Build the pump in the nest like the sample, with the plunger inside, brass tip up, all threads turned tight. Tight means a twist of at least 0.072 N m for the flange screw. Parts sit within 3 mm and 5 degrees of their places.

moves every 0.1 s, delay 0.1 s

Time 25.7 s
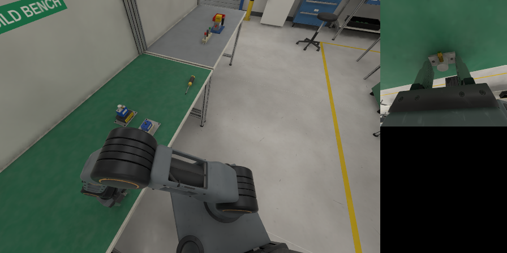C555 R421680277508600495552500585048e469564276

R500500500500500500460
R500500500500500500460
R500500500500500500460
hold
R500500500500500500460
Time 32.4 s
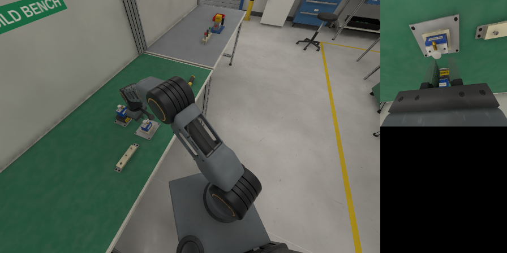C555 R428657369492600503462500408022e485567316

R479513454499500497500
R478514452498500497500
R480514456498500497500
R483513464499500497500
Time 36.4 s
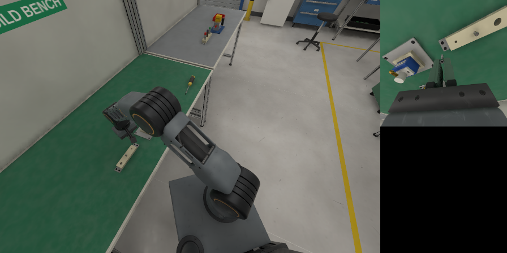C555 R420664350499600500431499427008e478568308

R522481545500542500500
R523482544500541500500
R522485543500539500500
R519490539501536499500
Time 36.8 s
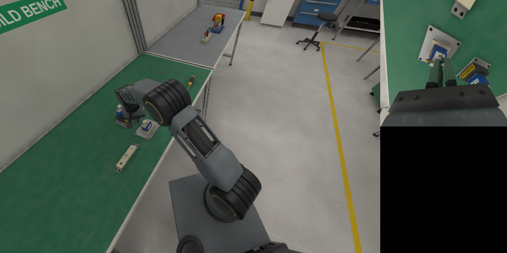C555 R430656369500600499402499481008e484568316

R514499529501527499500
R509507519500518500500
R505513509500509500500
R502515503500503500500
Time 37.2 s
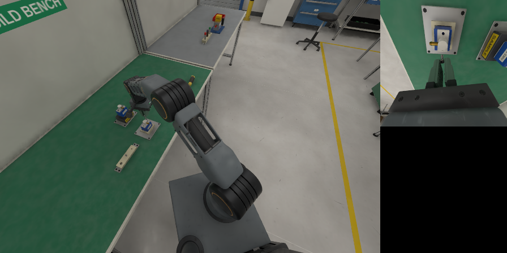C555 R435656380500600499402500517008e487572322

R500510500
R500504500
hold
hold
R500500500
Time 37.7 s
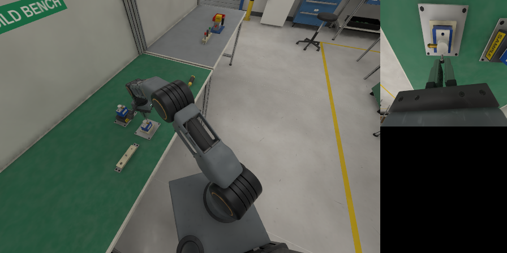C555 R435660381500600500402500518008e486574324

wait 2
R500505500
R500510500
R500509500
R500506500
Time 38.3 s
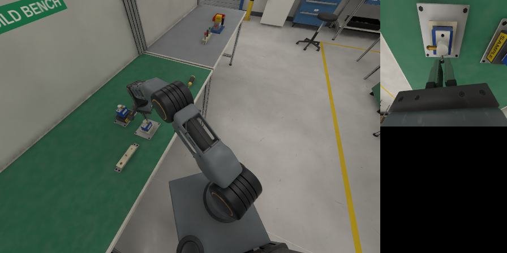C555 R435663381500600500402500518008e486575324

R500505499
R500505500
R500505500
R500504500
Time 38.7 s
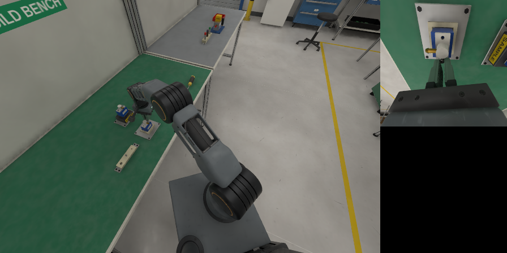C555 R435665381500600500402500518008e485577325

hold
R500501500
hold
hold
R500502500
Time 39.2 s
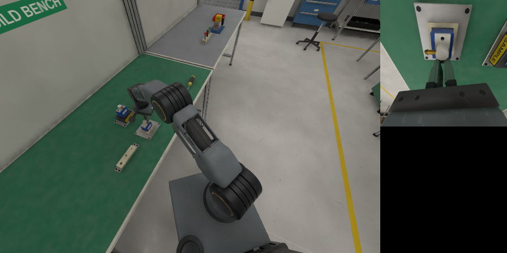C555 R435666381500600500402500518008e485577325

R500505500
R500505500
R500504500500500500511
hold
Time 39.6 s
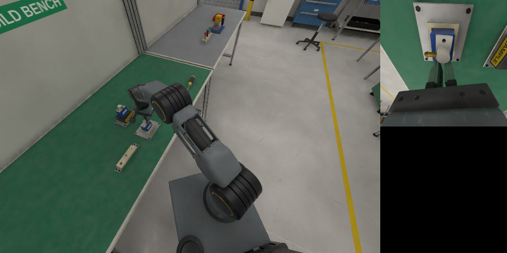C555 R435668381500600499402500518008e485578325

R500501500
hold
hold
hold
hold
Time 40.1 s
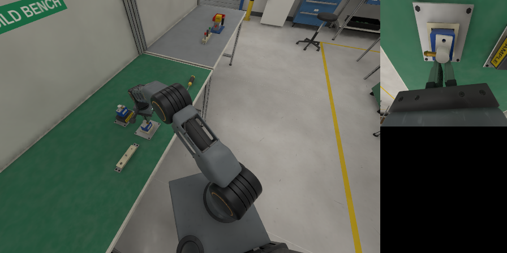C555 R435668381500600500402500518008e485578325

hold
R500498500500500500503
R500491500
R500482500
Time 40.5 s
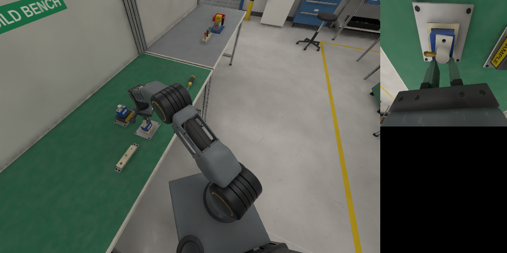C555 R435668381500600500402500518022e485578325

R500477498500499500500
R498477496500497500500
R494485488500491500500
R489495478500484500500
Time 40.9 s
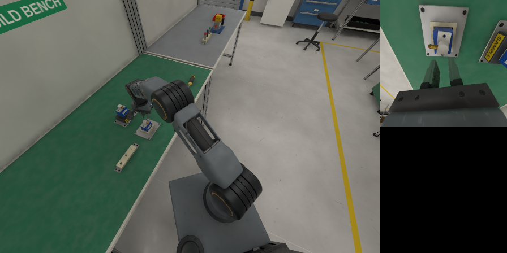C555 R435659380500600500401500516022e486573323

R484503467500476500500
R480506459500469500500
R478508454500465500500
R477508453500465500500
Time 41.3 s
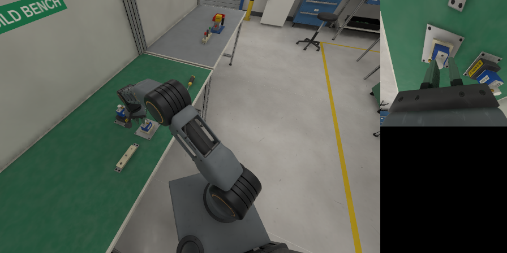C555 R428659366500600500402500482022e483569316

R477508452500465500500
R477507453500465500500
R478508453499465500500
R479508455499467500500
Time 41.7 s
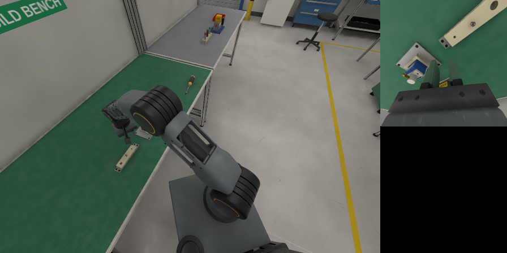C555 R418662346500600501425501434022e478567307

R483509464499473501500
R488511474500481501500
R493514485500489500500
R497514494500495500500
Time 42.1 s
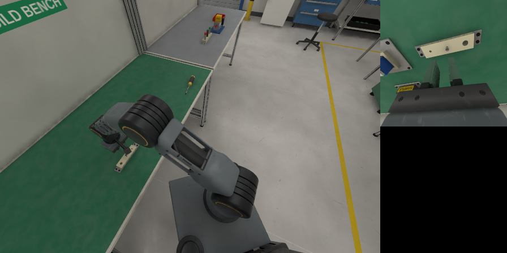C555 R411667330500600500458500409022e473568300

R499509499
R500504500
hold
R500500500
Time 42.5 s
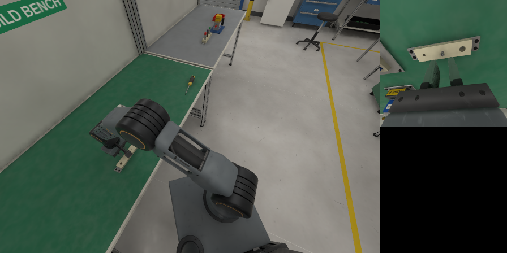C555 R410671328500600500462500408022e471570300

hold
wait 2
R500506500
R500512500
R500514500
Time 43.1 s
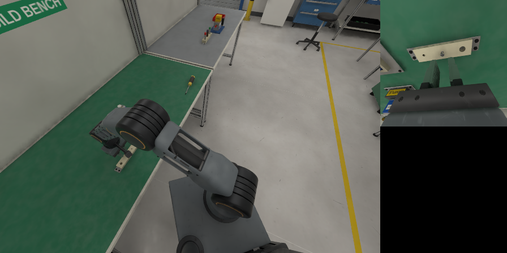C555 R410672328500600500462500408022e471570300

R500512500
R501507500
hold
hold
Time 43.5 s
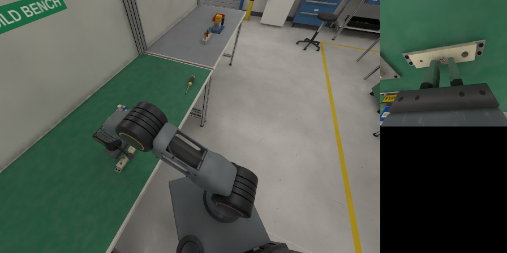C555 R410677328500600500462500408022e470573301

R500500500500500500478
hold
hold
hold
hold
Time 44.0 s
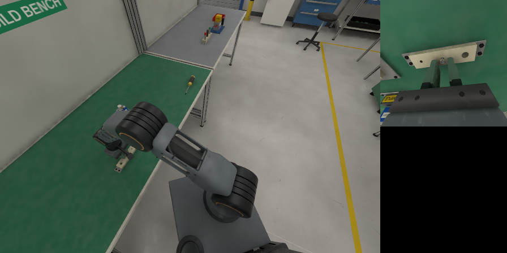C555 R410677328500600500462500408015e470573301

hold
hold
hold
R500490500
R500480501500499500500
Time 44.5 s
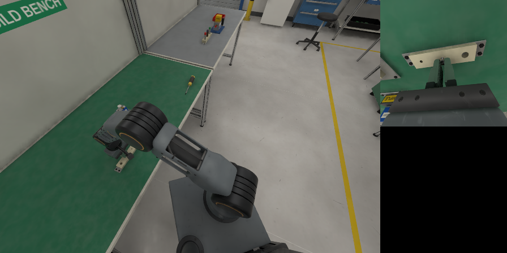C555 R410677328500600500462500408008e470572300

R502478505500495500500
R506481511499489500500
R512484523499477500500
R518486535500465500500
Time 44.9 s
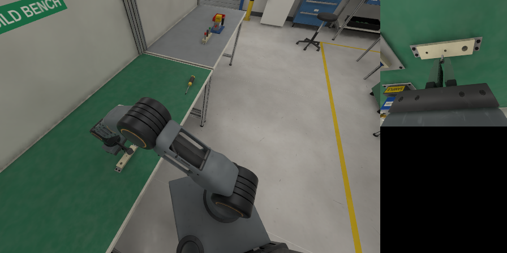C555 R411668330500600500470500405008e473569301

R521486542500457500500
R523485546500452500500
R524485546500451500500
R523485545501453500500
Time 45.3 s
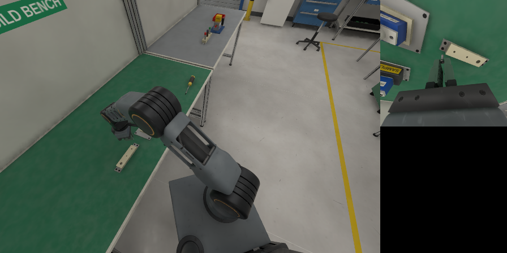C555 R420662348500600499530499405008e479566308

R519489537501461500500
R514494527500471500500
R508503515500483500500
R504509507500492500500
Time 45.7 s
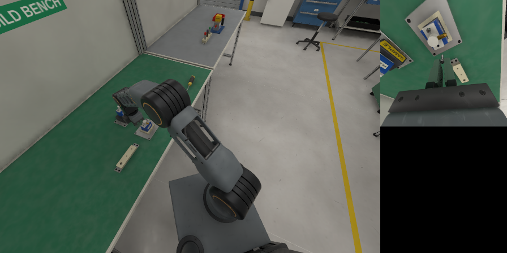C555 R428657364500600500578500437008e484567315

R501507502500497500500
hold
R499501500
hold
